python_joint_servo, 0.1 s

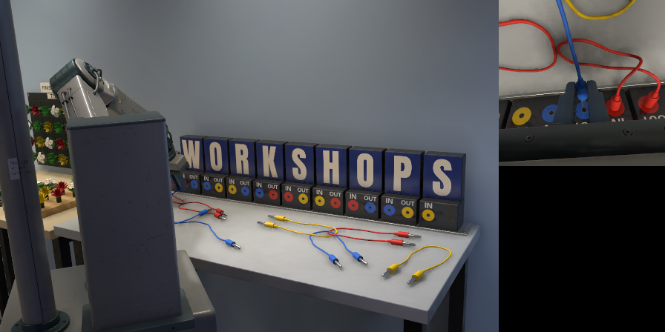R joints -15 55 -46 86 39 31 12, 701 -205 930, 31 -34 -89, 76 65 2, 12. Torso joints 544. Base. Camera -925 25 1371, 94 -26 -23, -28 -96 -5
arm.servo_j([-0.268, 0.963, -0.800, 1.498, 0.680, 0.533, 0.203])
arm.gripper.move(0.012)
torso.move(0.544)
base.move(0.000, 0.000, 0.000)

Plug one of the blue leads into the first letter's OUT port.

arm.servo_j([-0.246, 0.980, -0.802, 1.458, 0.672, 0.561, 0.205])
arm.gripper.move(0.000)
